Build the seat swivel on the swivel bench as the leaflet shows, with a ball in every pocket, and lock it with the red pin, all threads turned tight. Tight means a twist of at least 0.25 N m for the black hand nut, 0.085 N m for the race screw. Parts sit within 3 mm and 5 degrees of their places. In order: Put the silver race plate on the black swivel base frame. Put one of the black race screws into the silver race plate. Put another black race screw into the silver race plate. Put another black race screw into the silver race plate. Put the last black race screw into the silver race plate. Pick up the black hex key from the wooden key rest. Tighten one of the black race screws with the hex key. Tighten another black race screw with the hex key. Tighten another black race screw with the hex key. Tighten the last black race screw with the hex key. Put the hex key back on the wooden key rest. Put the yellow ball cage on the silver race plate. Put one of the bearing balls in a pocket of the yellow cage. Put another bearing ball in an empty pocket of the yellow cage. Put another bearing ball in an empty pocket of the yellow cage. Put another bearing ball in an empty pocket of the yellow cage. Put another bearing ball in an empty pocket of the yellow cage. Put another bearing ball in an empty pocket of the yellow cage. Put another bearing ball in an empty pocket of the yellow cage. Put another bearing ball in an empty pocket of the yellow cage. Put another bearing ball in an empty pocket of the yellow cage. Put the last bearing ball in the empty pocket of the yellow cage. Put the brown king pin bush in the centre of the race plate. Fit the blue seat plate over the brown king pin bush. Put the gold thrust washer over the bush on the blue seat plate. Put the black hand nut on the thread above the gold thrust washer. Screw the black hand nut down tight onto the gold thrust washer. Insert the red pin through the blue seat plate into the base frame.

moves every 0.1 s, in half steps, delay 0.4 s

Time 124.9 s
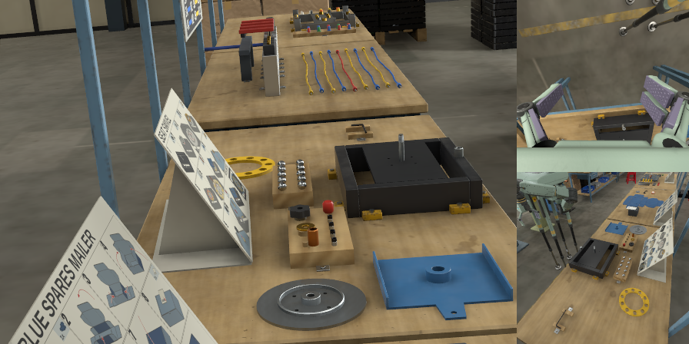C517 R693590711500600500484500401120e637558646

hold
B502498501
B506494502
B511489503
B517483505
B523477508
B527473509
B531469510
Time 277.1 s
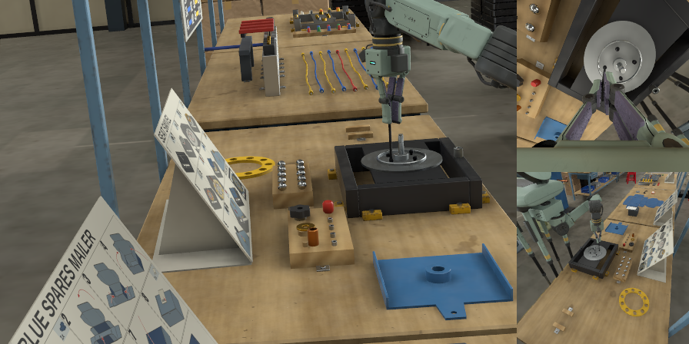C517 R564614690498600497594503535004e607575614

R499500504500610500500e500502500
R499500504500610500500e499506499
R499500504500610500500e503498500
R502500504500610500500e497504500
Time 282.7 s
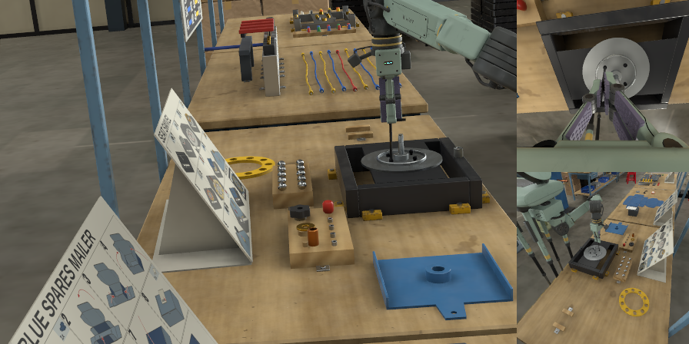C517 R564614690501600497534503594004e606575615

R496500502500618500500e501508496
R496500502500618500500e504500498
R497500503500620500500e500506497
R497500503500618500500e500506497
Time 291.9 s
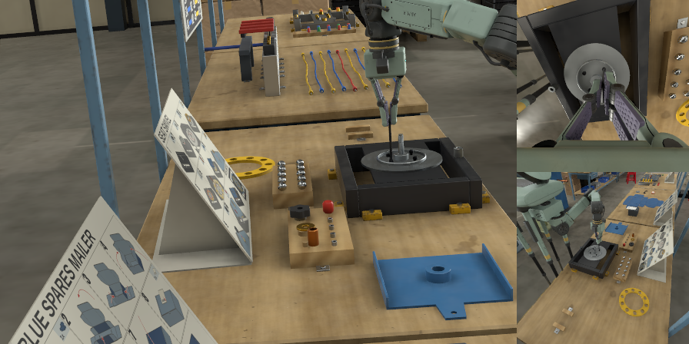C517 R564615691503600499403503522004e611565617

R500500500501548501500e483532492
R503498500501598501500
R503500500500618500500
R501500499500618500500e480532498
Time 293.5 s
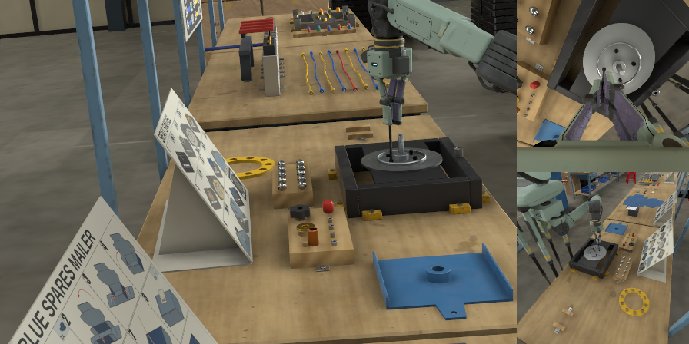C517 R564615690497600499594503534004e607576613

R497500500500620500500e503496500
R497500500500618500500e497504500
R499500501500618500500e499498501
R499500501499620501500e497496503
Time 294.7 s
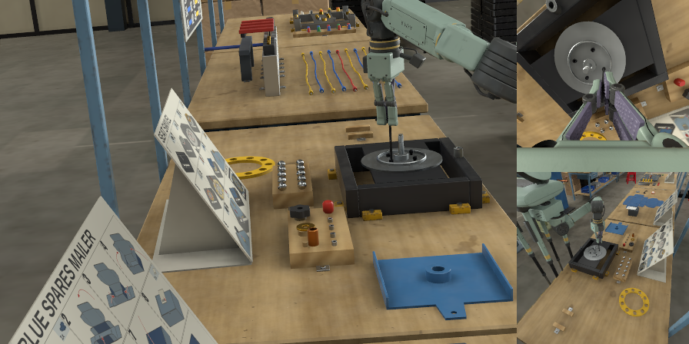C517 R563615691502600502434503425004e603582614

R498500496500388500500
R500500497500384500500e535454499
R501500499501382501500
R501500499501382501500e524474500
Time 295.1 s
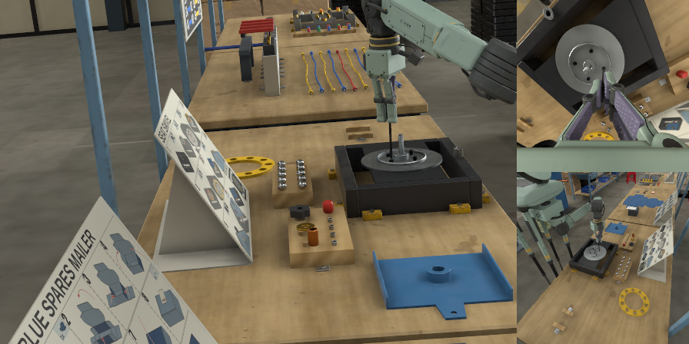C517 R563614691501600502459502409004e606576614

R503500497500384500500e507498498
R503500497500386500500e499506499
R501500499500384500500e503496500
R503500500500386500500e501494501
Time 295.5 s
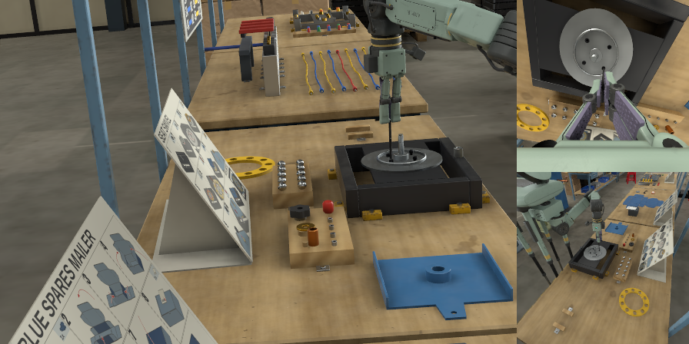C517 R563614690498600502544503410004e613567614

R503500500500382500500e496500502
R501500501500384500500e496500502
R501500501500384500500e495498503
R501498501500382500500e499492504
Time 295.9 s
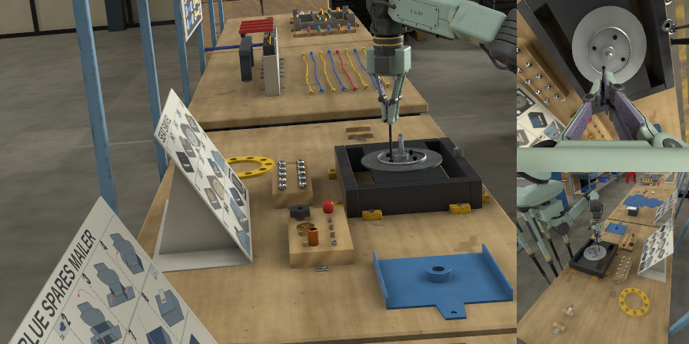C517 R564614690497600500597502476004e613567614

R501498501500384500500e496496504
R501500501500382500500e490504502
R500500503500382500500e492502503
R500500503500384500500e495498503
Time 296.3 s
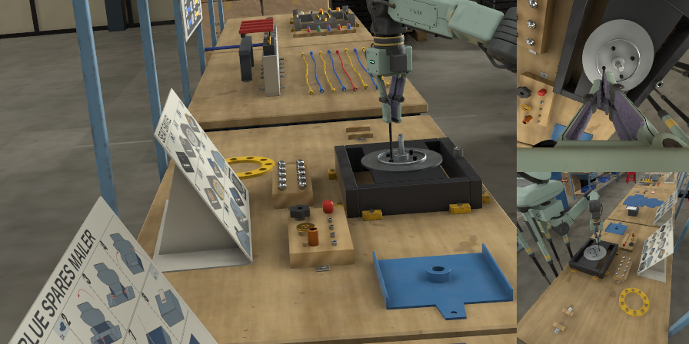C517 R564614690498600498574503567004e612566615

R500500503500384500500e496496504
R500500503500384500500e495500503
R499500501500382500500e497500503
R499500501500386500500e499500501
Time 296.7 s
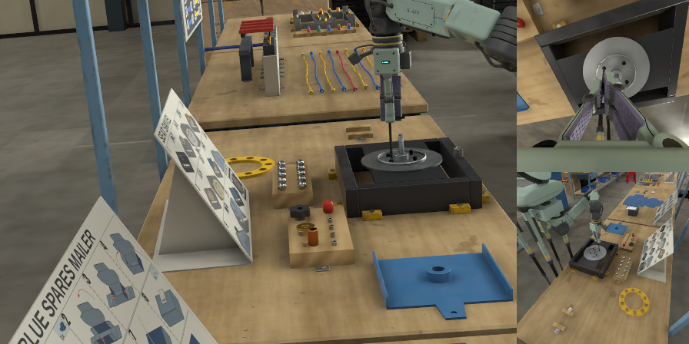C517 R564614691500600497505503600004e611566616

R499500501500382500500e500500500
R497500500500390500500e501496501
R497500500500432500500
hold
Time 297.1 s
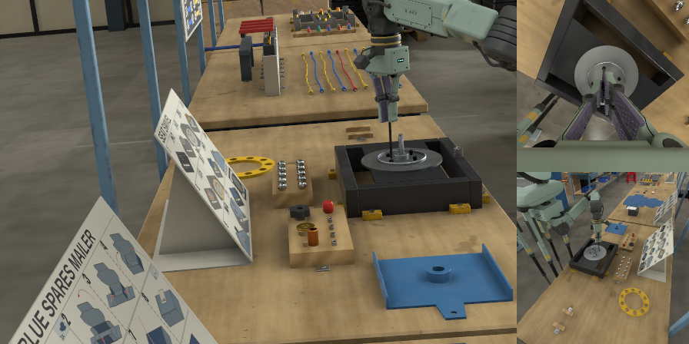C517 R564614691502600499420502560004e610566616

R500500500
R500502500500500500500
hold
hold
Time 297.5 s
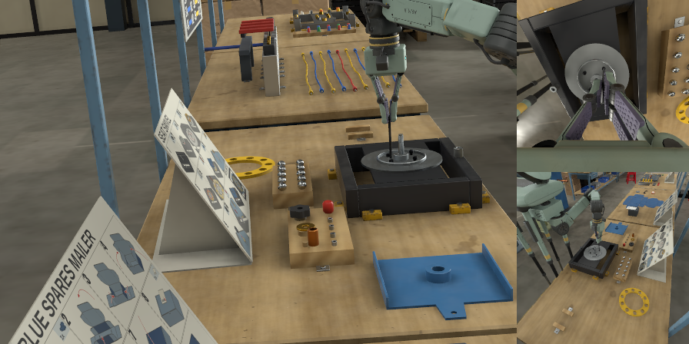C517 R564614691502600500403503522004e611565617

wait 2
R501500499
R501502499
R500504500
R500506500
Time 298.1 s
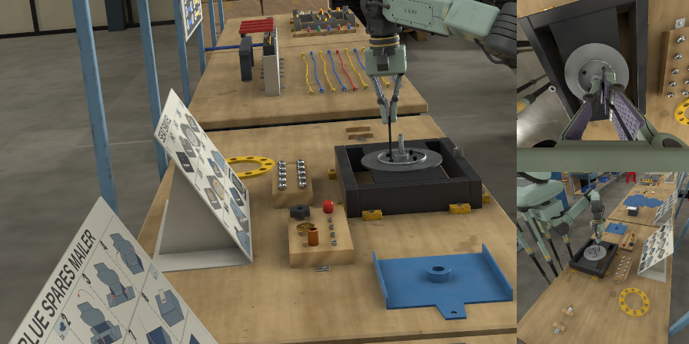C517 R564614691503600500403503522004e611565617

R500506500
R500504500
R500504500
hold
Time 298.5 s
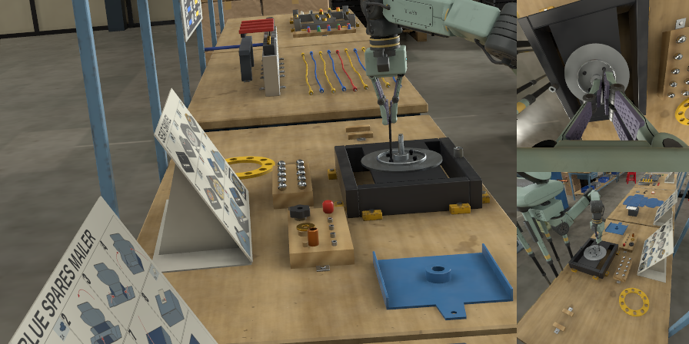C517 R564615691503600500403503522004e611565616

R500504500
hold
R500500500
hold
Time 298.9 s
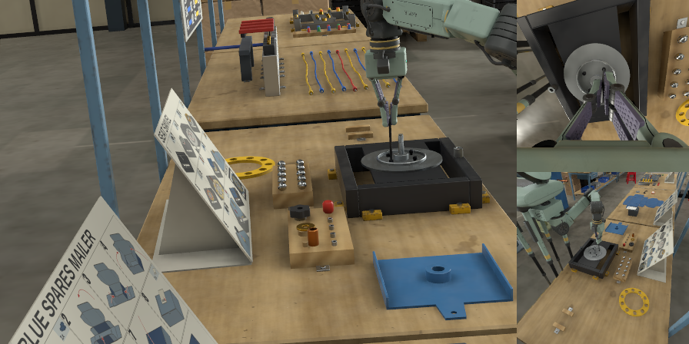C517 R564615691502600500403503522004e611565616

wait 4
R501498499500548500500
R501498499500598500500
R501498499500618500500
R501498499500618500500e476538497
R501498499500618500500e491516498
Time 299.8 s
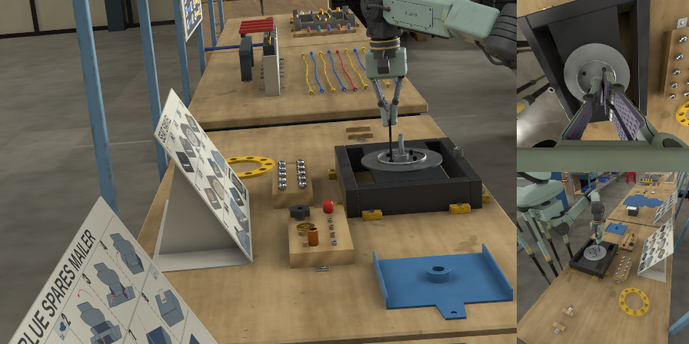C517 R564615691502600499406503535004e610567616

R501500499500618500500e499508499
R501500499501618499500e504502498
R500500497500620497500e510492498
R499500499499620499500e507494498
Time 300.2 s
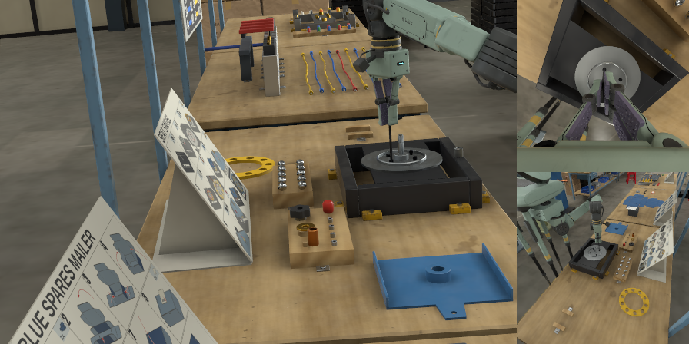C517 R564615691500600497468503595004e605575615

R499500499500620500500e501508496
R499500499501616499500e504504496
R499500499501618499500e507500495
R500500500500616500500e501506499
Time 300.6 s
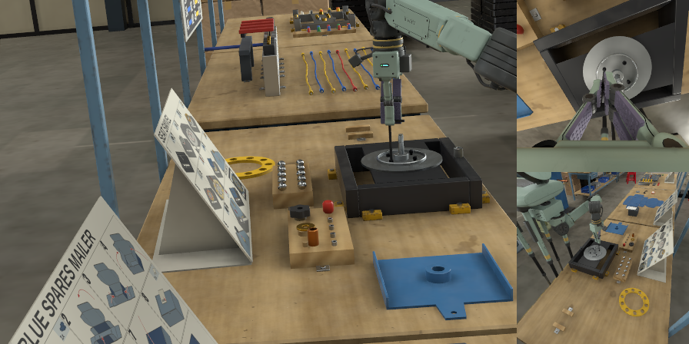C517 R564615690498600497563503578004e607575614

R499500501500618500500e499508499
R497500500499618499500e501500499
R499500501499618499500e499502499
R499500501500618500500e496510499
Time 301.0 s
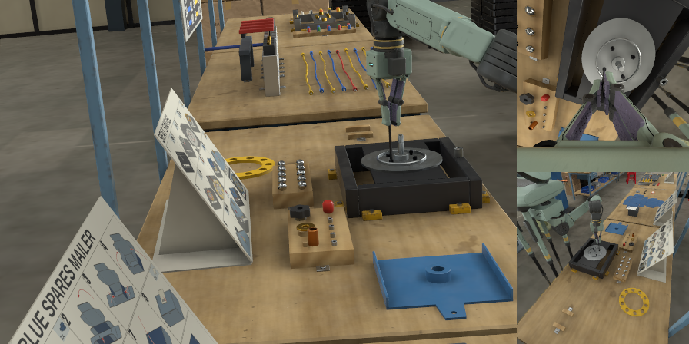C517 R564615690497600500599503512004e607577613

R499500501500618500500e500500500
R499500501500616500500e504490501
R501500501500618500500e500492503
R501500501499618501500e495502503
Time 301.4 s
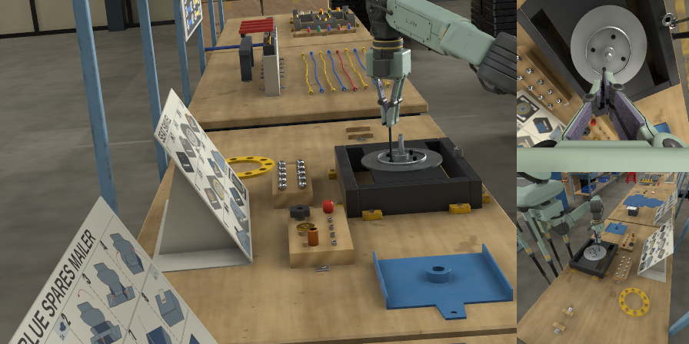C517 R563615690498600502572503430004e607578613

R501500501499618501500e495500503
R501500501499618499500e485514502
R501498501499608499500
R500494500500564500500
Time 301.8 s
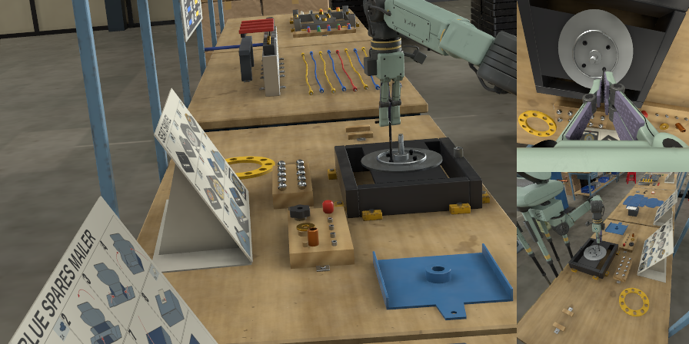C517 R563615691500600503492503400004e607577613

R499488499500506500500e501492501
R499490499499448501500e523462499
R500498500499404501500e537448498
R500500500501388501500
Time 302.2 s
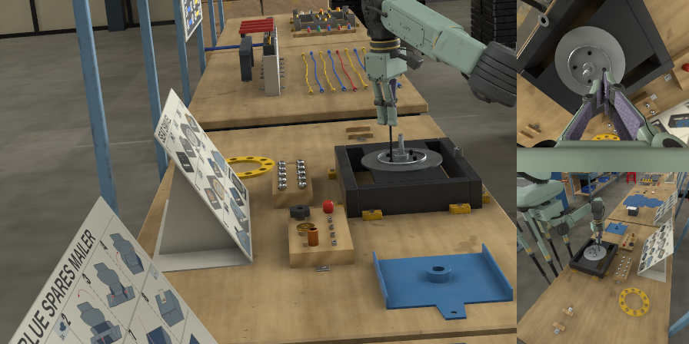C517 R564615691502600502429503430004e603582614

R499498499501384501500e535456499
R500500497501384499500e526468501
R500500497500382500500e514486499
R500500497501384501500e507498498
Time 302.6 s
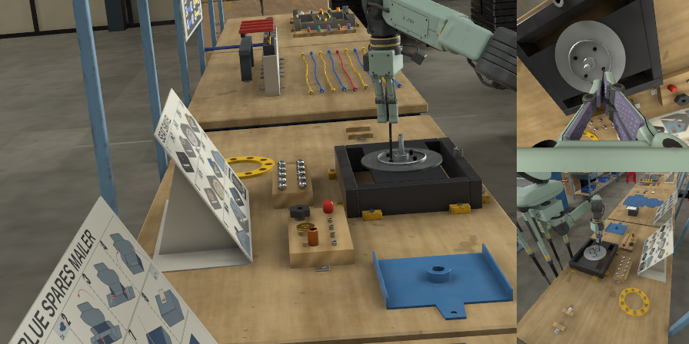C517 R563614691500600502480502402004e609572614

R501500499501384501500e503502497
R501500499500386500500e497502500
R501500499500384500500e500496503
R501500499500382500500e500494503
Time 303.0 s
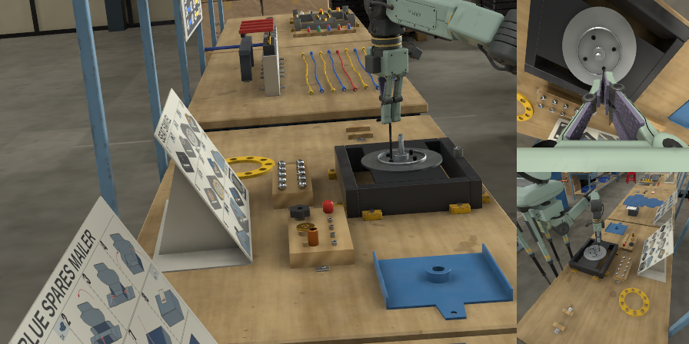C517 R563614690498600502563503422004e613568614

R503498500500382500500e497496503
R501500501500384500500e495500503
R501500501500382500500e497492506
R501500501500384500500e496494504
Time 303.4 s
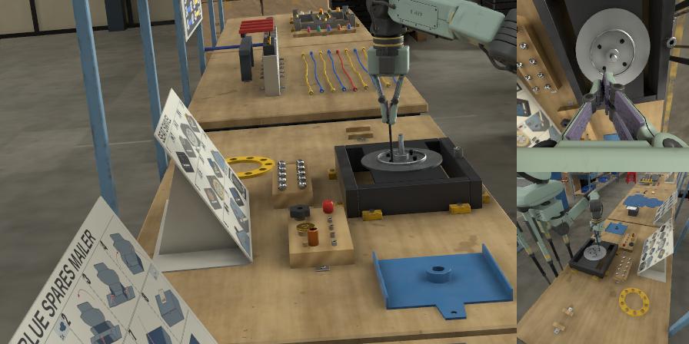C517 R564614690497600500600503508004e613567615

R501500501500382500500e495498503
R501500501500382500500e493502502
R501500501500384500500e492506500
R501500501500382500500e497498503
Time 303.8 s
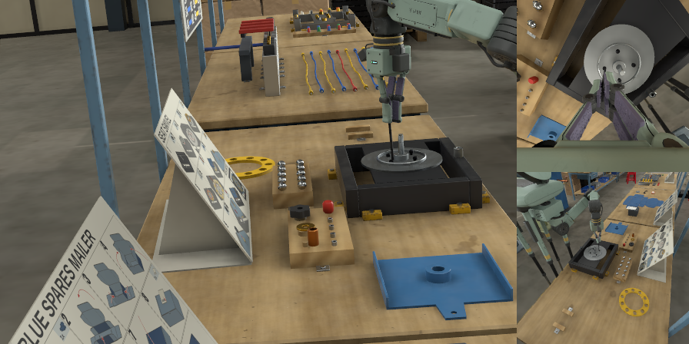C517 R564614690498600498557503582004e612566616

R500500503500384500500e500494503
R500500503500382500500e497498503
R499500501500382500500e499500501
R497500500500382500500e499502499
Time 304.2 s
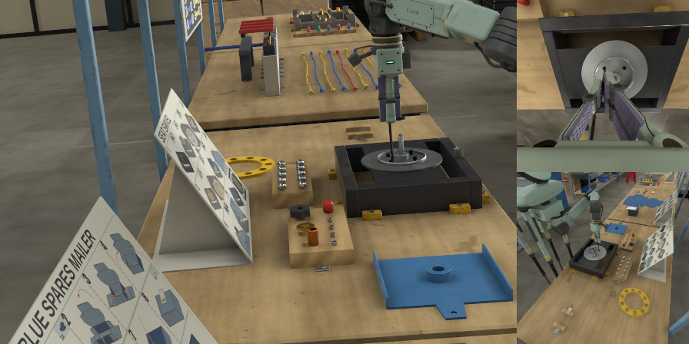C517 R564614691501600497485503599004e611566616

R499500501500392500500e506492500
R499500501500432500500
R500500500500476500500
R500502500
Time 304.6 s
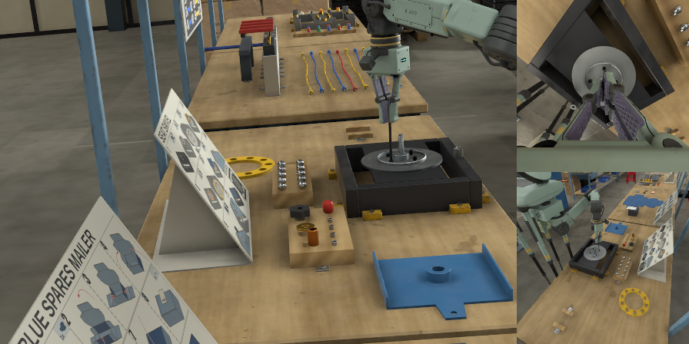C517 R564614691502600499414503551004e611566616

R500504500
R500508500500500500500
R500510500
hold
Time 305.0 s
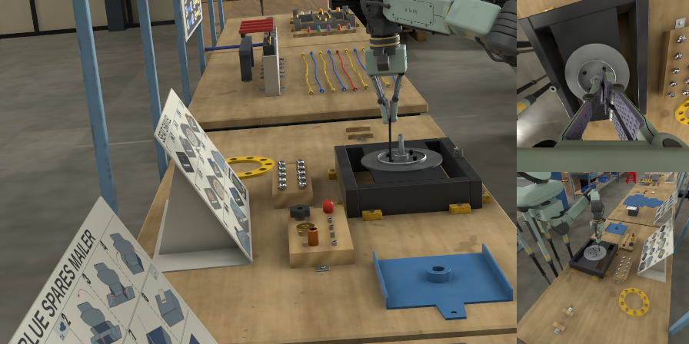C517 R564614691503600500403503522004e612564617

hold
R500504500
R500496500
R499494499497500497500
R499494499496500496500
R500498500
hold
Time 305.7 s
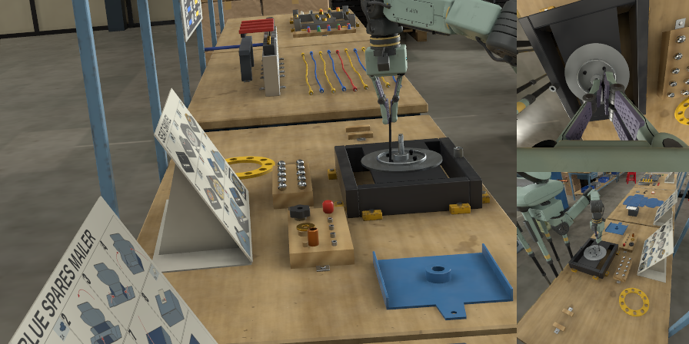C517 R564614691503600500403503522004e612564617

hold
hold
hold
hold
